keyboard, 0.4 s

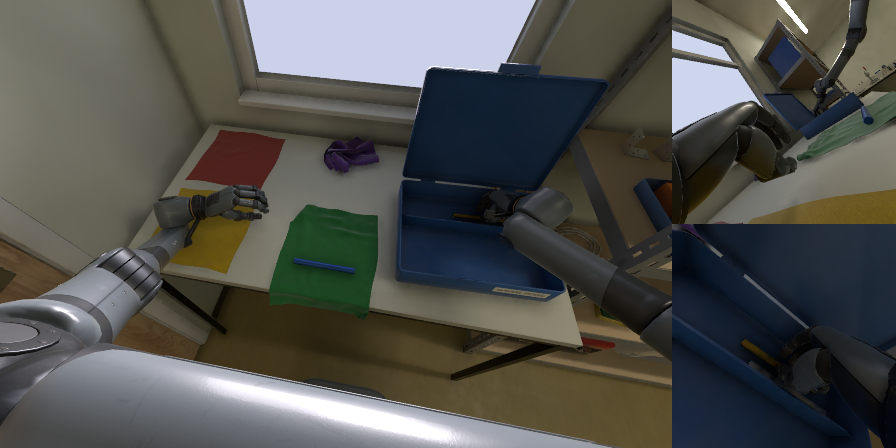R 412 648 449, 0 100 1, 14 -1 99, 13, tips 20 55 117, 27 86 124, 6 83 124, -12 33 68. L -206 624 460, 79 60 14, -59 80 -11, 22, tips 17 -28 124, 25 -66 125, 6 -66 125, -14 -66 121. Base. Head 10 56. Camera 1478, 0 83 56, 100 0 0

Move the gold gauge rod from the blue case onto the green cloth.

R> f7 w3 i2
